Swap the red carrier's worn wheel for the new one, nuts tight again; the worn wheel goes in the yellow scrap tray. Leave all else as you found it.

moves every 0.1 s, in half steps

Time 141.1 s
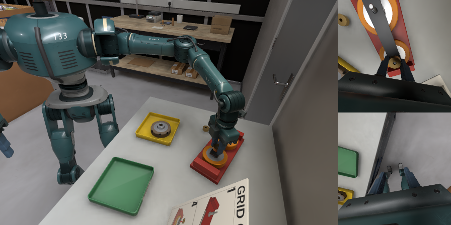C538 R391598324500600500403500475051e319528341 L549628358500600499522499402030e518555425

L502500499501610502500
L502500499503610501500
L502500499503608501500
L502500499503608501500e497496495
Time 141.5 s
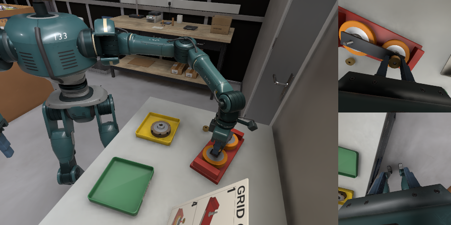C538 R391598324500600500403500475051e319528341 L549628358500600499453499412030e518557425

L502500499502610499500
L501500497500610500500
L501500497500608500500
L501500497500608500500
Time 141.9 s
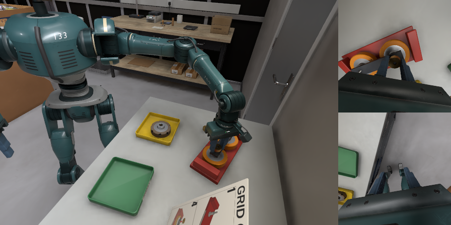C538 R391598324500600500403500475051e319528341 L549628358500600499402500482030e518556425

L501500497500610500500
L501500497503610501500
Re501500502 L499500498503608501500e500496496
L499500498500608500500
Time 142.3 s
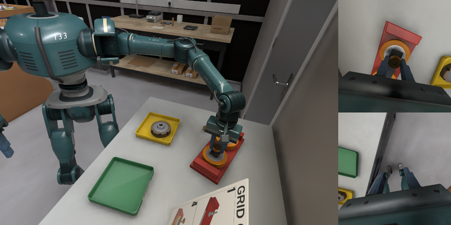C538 R391598324500600500403500475051e319528341 L549628358500600500419500558030e518557425

L499500498501610502500
L499500498501610502500
L499500498501608502500
L499500498501608502500
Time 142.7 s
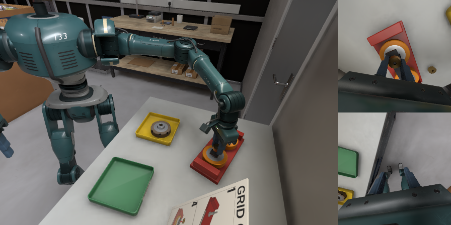C538 R391598324500600500403500475051e319528341 L549628358501600499486501599030e518557425

L499500498501610502500
L499500498501610502500e501496494
L497500499503602501500
L497500499503564501500
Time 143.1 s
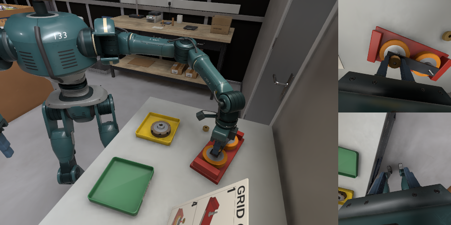C538 R391598324500600500403500475051e319528341 L549628358500600499557501582030e518557425

L497500499503524501500
hold
hold
L499500498503500501510
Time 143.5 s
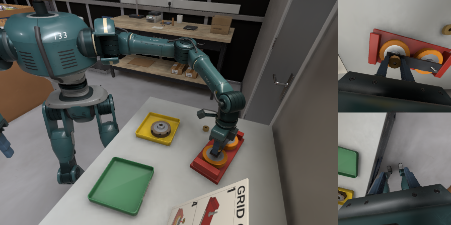C538 R391598324500600500403500475051e319528341 L549628358500600499561501579030e518557425

L499500498503500501508
hold
hold
L501500502500492500500
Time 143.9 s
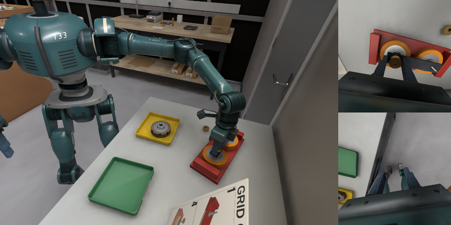C538 R391598324500600500403500475051e319528341 L549628358500600500561500579038e518557424

L501500502500454500500
L500500500499414498500
L500500500499394498500
L500500500499392498500
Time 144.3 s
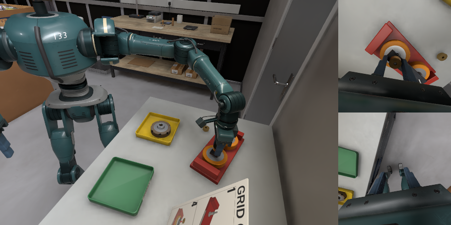C538 R391598324500600500403500475051e319528341 L549628358500600500503500600038e518557424

L501500502500392500500
L500500500500392500500e502494499
L500500500499390498500
L499500498499390498500
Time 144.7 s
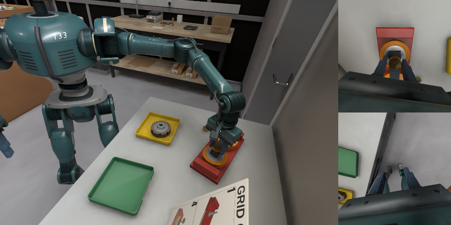C538 R391598324500600500403500475051e319528341 L549628358500600500430500571038e518557424

L498500501500392500500
L500500500500392500500
L500500500499392498500
Re501500502 L500500500499392498500e500492500
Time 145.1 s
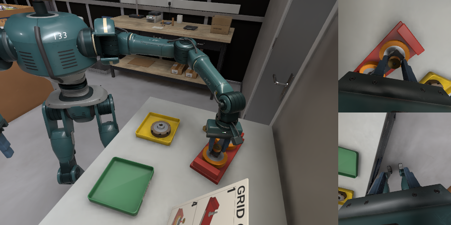C538 R391598324500600500403500475051e319528341 L549628358500600500400500500038e518557424

L500500500499390498500
L500500500499390498500
L500500500500392500500
L500500500500392500500
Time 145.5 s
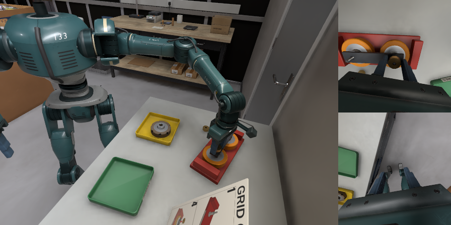C538 R391598324500600500403500475051e319528341 L549628358500600500431500428038e518556424

L500500500499390498500
L500500500499390498500
Re500500500 L500500500500392500500e499492498
L500500500500392500500
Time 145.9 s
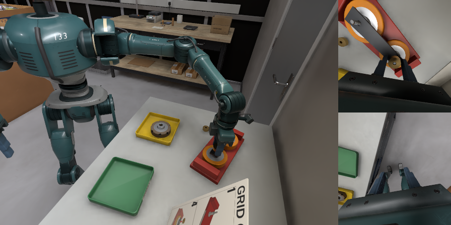C538 R391598324500600500403500475051e319528341 L549628358500600500505500400038e518556424

L500498500499392498500
L500500500499392498500
L500500500500392500500
L500500500500390500500
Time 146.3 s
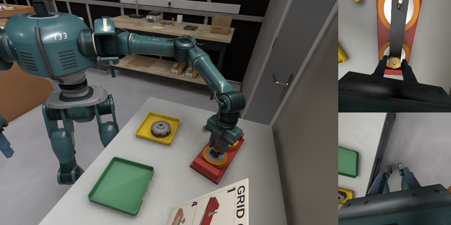C538 R391598324500600500403500475051e319528341 L549628358500600500568500427038e518556424

L500500500499390498500
L500500500499398498500e499492498
L500500500500436500500
hold
